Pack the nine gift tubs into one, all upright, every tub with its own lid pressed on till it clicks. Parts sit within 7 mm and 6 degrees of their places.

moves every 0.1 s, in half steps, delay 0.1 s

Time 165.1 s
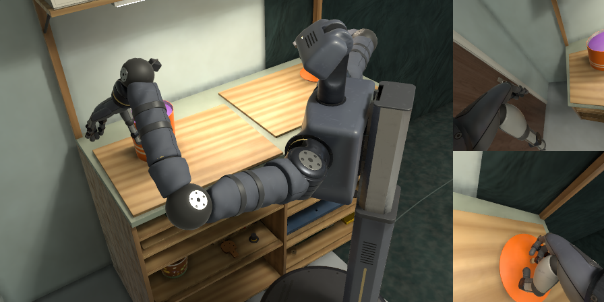C536 R588755751500600499512501599016t517525606i517569608m507543574r490540566l479539559e609683655 L419665496500600500593500462096t515512623i521394624m504394625r487393622l472396602e468665428

R521502515
R507500503
hold
R500500500
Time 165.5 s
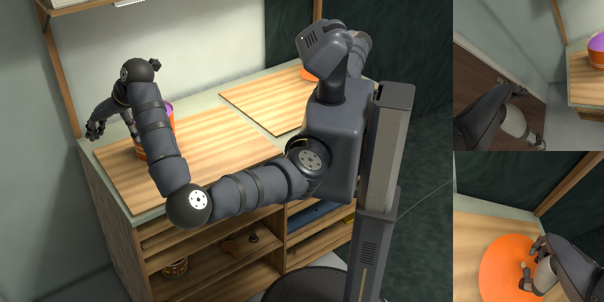C536 R592756754500600500514500599016t517525606i517569608m507543574r490540566l479539559e608684656 L419665496500600500593500462096t515512623i521394624m504394625r487393622l472396602e468665428

R500502500t500504500i500496500
R499516498t500505500i500495500
R498530497i501495500
R498532497i501495500
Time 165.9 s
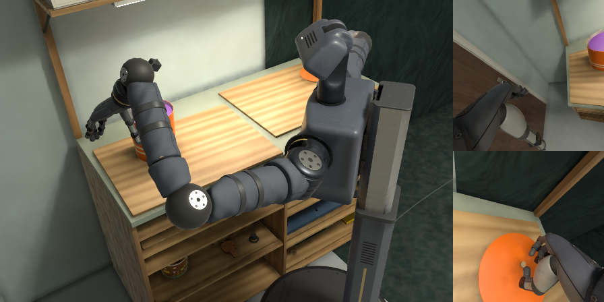C536 R592758754500600500514500599010t517529606i517565608m507543574r490540566l479539559e607685656 L419665496500600500593500462096t515512623i521394624m504394625r487393622l472396602e468665428

R499524498i501495500
R502512499t500502500i500495500
Rt500503500i500495500
Rt500504500i500495500
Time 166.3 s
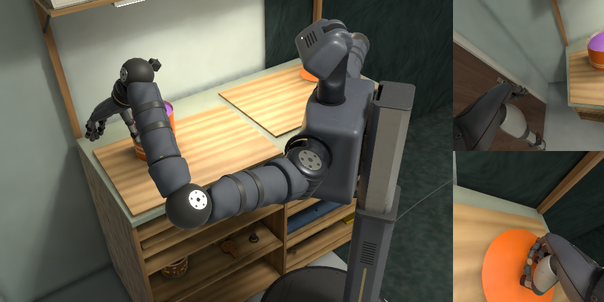C536 R592762754500600500514500599005t517531607i518559608m507543574r490540566l479539559e606686656 L419665496500600500593500462096t515512623i521394624m504394625r487393622l472396602e468665428

Rt500499500i500499500
Rt501501498i501498498m500500499r500501499l500500499
Rt501504497i501496497m500500497r500500497l500500498
Rt501506497i501495497l501500497
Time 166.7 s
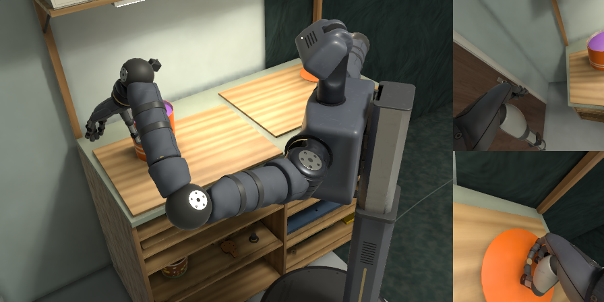C536 R592763754500600500514500599003t518532606i519558607m507543573r490540565l479539559e606686656 L419665496500600500593500462096t515512623i521394624m504394625r487393622l472396602e468665428

Rm500500497r500500497
Ri501494498m500500497r500500497l501501497
Rm500500497r500500497
R498500501m500500497r500500497l500500498
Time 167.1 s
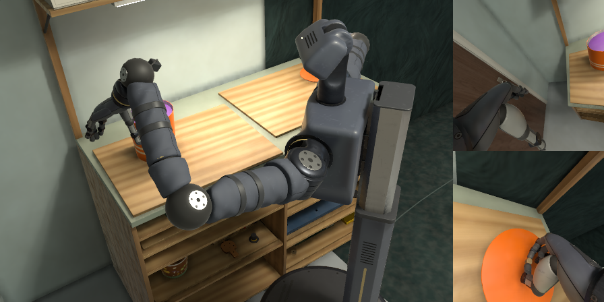C536 R592763754500600500514500599002t518534606i519558607m507543569r491540561l479540555e606686656 L419665496500600500593500462096t515512623i521394624m504394625r487393622l472396602e468665428

R491492496m500500497r500500497l500500498
R480484486500498500500
R460476468500496500500t500504498m500500497r499501498l500501498
R438474451500492500500e536480483
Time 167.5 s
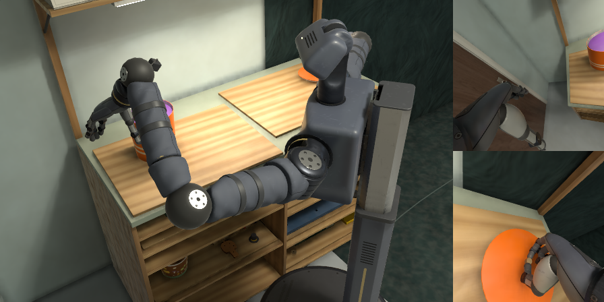C536 R587760750500600500512500599002t518534606i519558608m507544566r490540558l479540553e610683655 L419665496500600500593500462096t515512623i521394624m504394625r487393622l472396602e468665428

R423472444500490500500
R419470440498490501500m500501498r500501499l500501499
R418472438498488501500
R416472439498486501500
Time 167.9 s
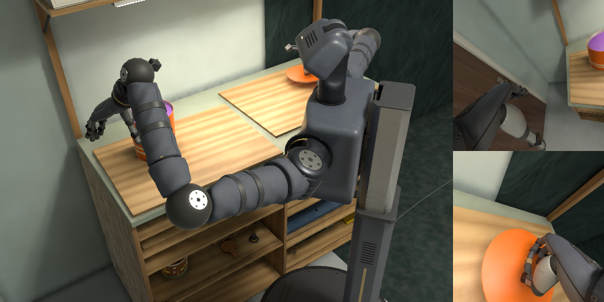C536 R570753737500600501504499600002t518534606i519558608m507544563r490541557l478541551e615679652 L419665496500600500593500462096t515512623i521394624m504394625r487393622l472396602e468665428

R418470438500484500500m500501500r500502499
R418468438500484500500
R418468438498484501500
R416470439498484501500e493514507
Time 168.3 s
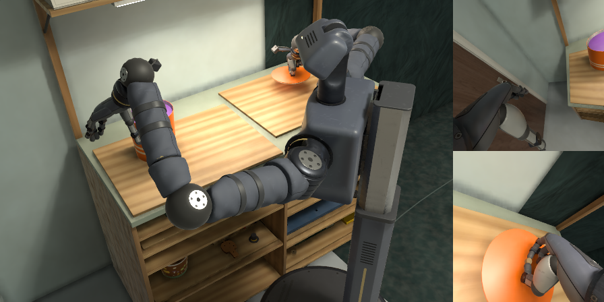C536 R551746724500600501493499600002t518534606i519558608m507545563r490543556l478541551e616678651 L419665496500600500593500462096t515512623i521394624m504394625r487393622l472396602e468665428

R417470441497482499500
R417468441498482501500
R418470438500482500500
R418468438500482500500
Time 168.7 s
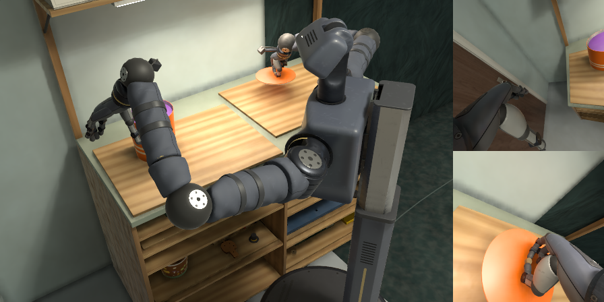C536 R533740710500600501479499598002t518534606i519558608m507545563r490543556l478541551e612681653 L419665496500600500593500462096t515512623i521394624m504394625r487393622l472396602e468664427

R419466440500480500500
R419466440500480500500
R419466440497480499500
R417466441497480499500
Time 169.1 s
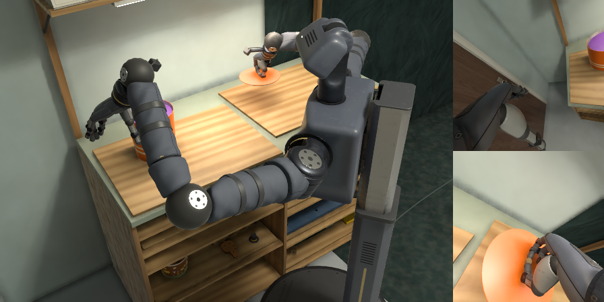C536 R515732697500600500465500594002t518534606i519558608m507545563r490543556l478541551e604684657 L419665496500600500593500462096t515512623i521394624m504394625r487393622l472396602e468664428

R416466439500480500500
R418466438500480500500
R419466440500480500500
R419466440500480500500
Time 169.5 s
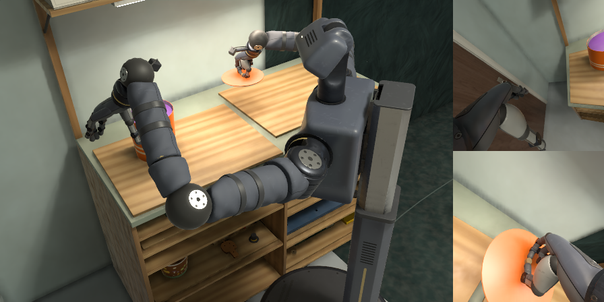C536 R497724683500600500451500587002t518534606i519558608m507545563r490543556l478541551e589688661 L419665496500600500593500462096t515512623i521394624m504394625r487393622l472396602e468664428

R419470440500480500500
R416472439498480501500
R415474437498480501500
R415474437500482500500
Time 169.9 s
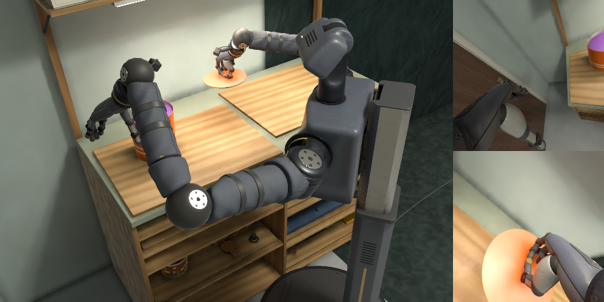C536 R478718669500600500438500579002t518534606i519558608m507545563r490543556l478541551e571691663 L419665496500600500593500462096t515512623i521394624m504394625r487393622l472396602e468664428

R418476438501482502500
R416480436501480502500
R415482437500482500500
R415484437500482500500
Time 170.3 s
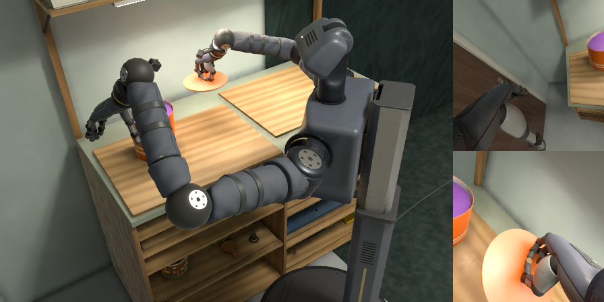C536 R460714655500600500428500569002t518534606i519558608m507545563r490543556l478541551e551691659 L419665496500600500593500462096t515512623i521394624m504394625r487393622l472396602e468664428

R415486437501482502500
R415490437501484502500
R414490436500486500500
R414492436500486500500
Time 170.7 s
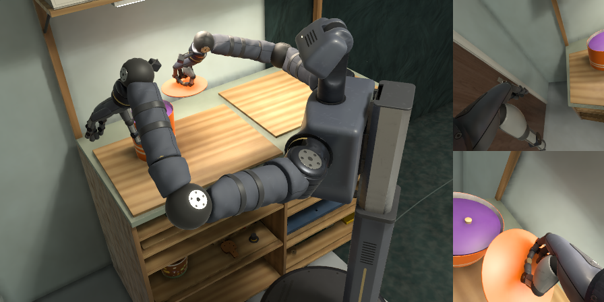C536 R441711641501600500420500560002t518534606i519558608m507545563r490543556l478541551e533689652 L419665496500600500593500462096t515512623i521394624m504394625r487393622l472396602e468664428

R414496436501486502500
R415498437499486503500
R419500440499488503500
R426502444501490502500
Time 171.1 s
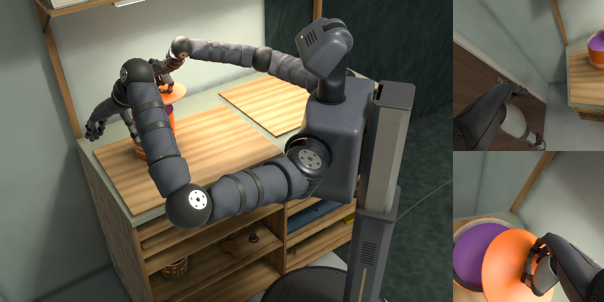C536 R422711627500600500414500551002t518534606i519558608m507545563r490543556l478541551e516687639 L419665496500600500593500462096t515512623i521394624m504394625r487393622l472396602e468664428

R443502457501494502500
R462502472501496502500
R480502486
hold
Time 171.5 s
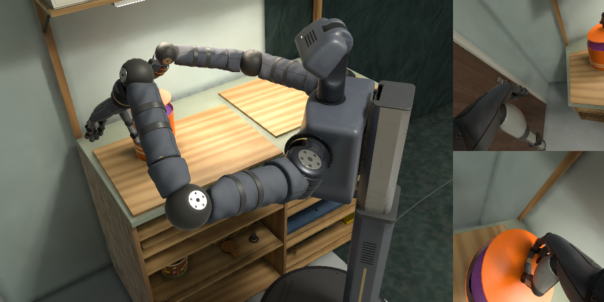C536 R412711620500600501412500548002t518534606i519558608m507545563r490543556l478541551e509685631 L419665496500600500593500462096t515512623i521394624m504394625r487393622l472396602e468664428

hold
hold
R511512484498502501500
R516524469500504500500
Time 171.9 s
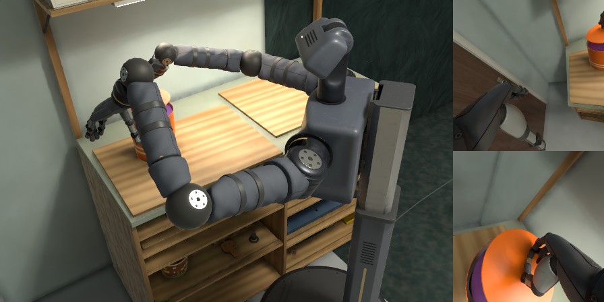C536 R413712619499600500412499548002t518534606i519558608m507545563r490543556l478541551e509686631 L419665496500600500593500462096t515512623i521394624m504394625r487393622l472396602e468664428

R513528478500504500500
R505524492500504500500
R502518499
R500512500
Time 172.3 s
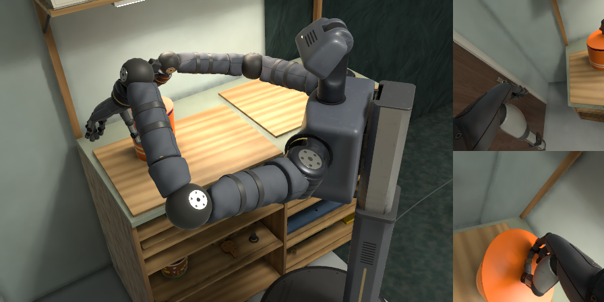C536 R415717616499600500414499551002t518534606i519558608m507545563r490543556l478541551e510689632 L419665496500600500593500462096t515512623i521394624m504394625r487393622l472396602e468664428

R498508501
R497506502
R497506502
R498506501501500502500
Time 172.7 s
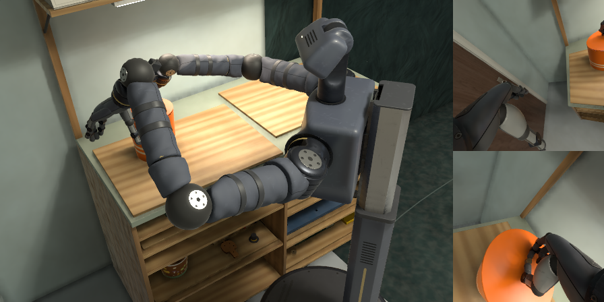C536 R414719616500600500414499551003t518534606i519557607m507545563r490543556l478541551e510689632 L419665496500600500593500462096t515512623i521394624m504394625r487393622l472396602e468664428

R500504500502500503500
hold
hold
R498512501
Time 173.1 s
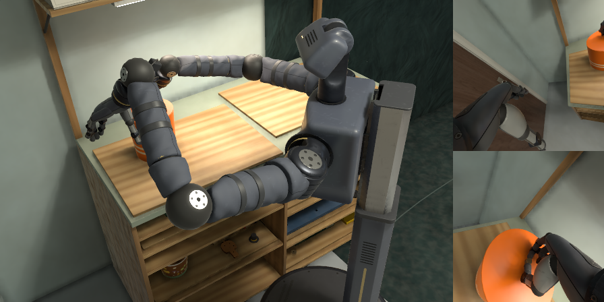C536 R414719616498600502414497551003t518534606i519557607m507545563r490543556l478541551e510690632 L419665496500600500593500462096t515512623i521394624m504394625r487393622l472396602e468664428

R498522501
R500534500
R498544501
R497544502
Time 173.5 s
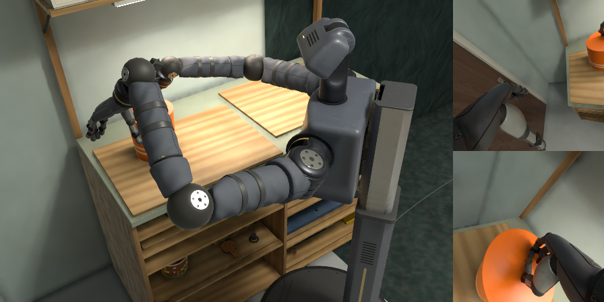C536 R414720616496600502414496551002t518535605i519558606m507545563r490543556l478541551e511691633 L420665496500600500593500462096t515512623i521394624m504394625r487393622l472396602e468664427

hold
hold
R498524504
R498506504
R497498502
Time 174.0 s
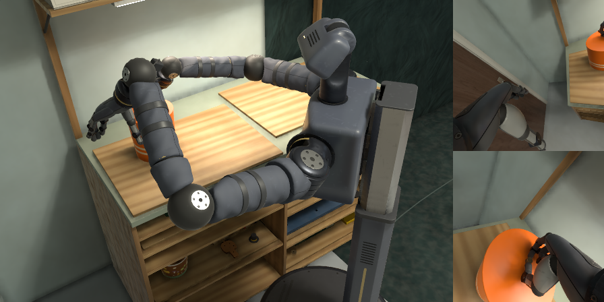C536 R414720616497600501414496551002t518534605i519558607m507545563r490543556l478541551e511690633 L420665496500600500593500462096t515512623i521394624m504394625r487393622l472396602e468665427

R498494501
R500494500
R500494500
Rt501505497
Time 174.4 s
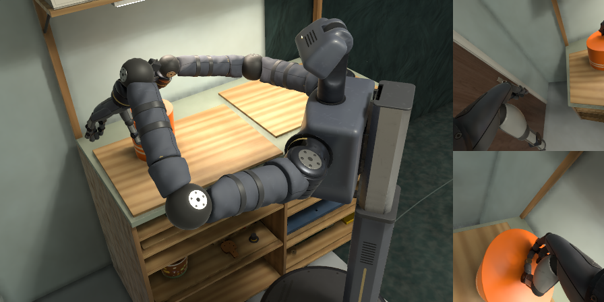C536 R414719616498600501414498551003t518534606i519558608m507545563r490543556l478541551e510689632 L419665496500600500593500462096t515512623i521394624m504394625r487393622l472396602e468664428

hold
Rt500504498i500496498
R502498499t500501499i500498499
Rt500499500i500501500
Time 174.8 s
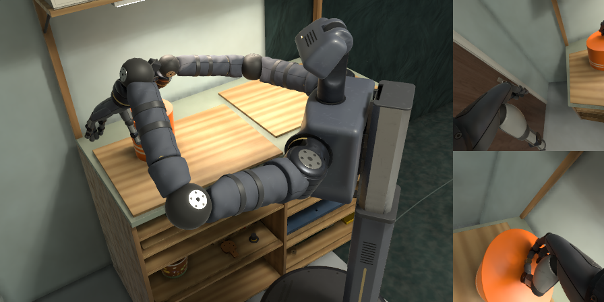C536 R414719616498600501414498551003t518534606i518558608m507545563r490543556l478541551e510689632 L419665496500600500593500462096t515512623i521394624m504394625r487393622l472396602e468664428

Rt500497500i500502499
R501496502t500496501i500503500
R501490502t500495501i500504500
R502484499t499490501i499512500m500499505r500498504l500499502
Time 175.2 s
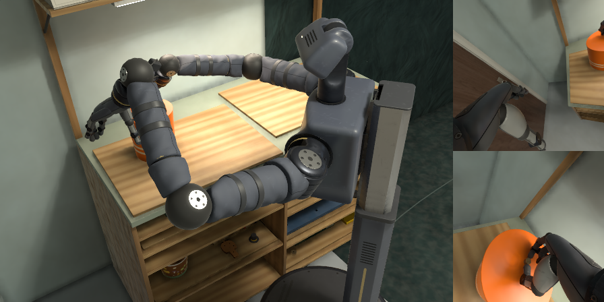C536 R414718617498600501414498551009t518529607i518562608m507545563r490543556l478541551e510689632 L419665496500600500593500462096t515512623i521394624m504394625r487393622l472396602e468664428

R503472498t498487501i498516500m500498507r500499504l500498505
R508458498m500498507r500498507l500499504
R527440495t498494499m500500506
R549432489t499498499r500500503l501500502e517478520
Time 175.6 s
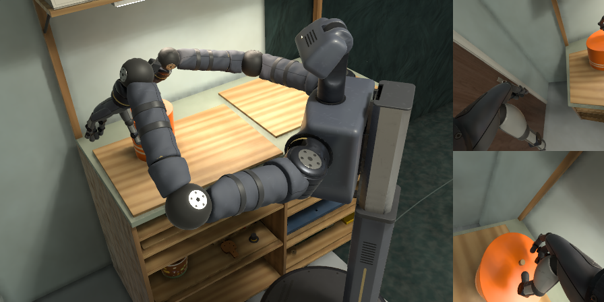C536 R417709616498600501414498551028t516517608i516577608m507543571r490540563l478540556e511684633 L419665496500600500593500462096t515512623i521394624m504394625r487393622l472396602e468664428

R571442485t500499499m499500503r500500502e529486532
R585458481r500500502l500500502e537490538
R592472481l500500502e540498539
R589484481r500500502
